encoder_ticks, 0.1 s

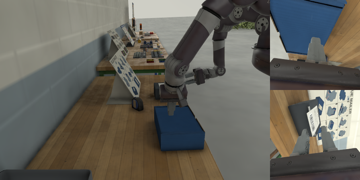R joints 67 70 30 88 -68 -79 82, 390 -454 100, 97 4 -25, 25 1 97, 31. L joints -6 68 -11 91 -139 -35 64, 536 54 136, 2 -37 -93, 100 4 1, 0. Torso joints 816. Base. Camera 638 818 505, 4 -94 -34, -100 -3 -4
2816,2847,2391,3047,1275,1155,2982,31,1979,2819,1928,3084,462,1653,2776,0,816,0,0,2048

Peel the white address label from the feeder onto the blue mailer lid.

2791,2978,2370,2920,1288,1055,2999,27,1980,2819,1928,3084,464,1653,2773,0,816,0,0,2048
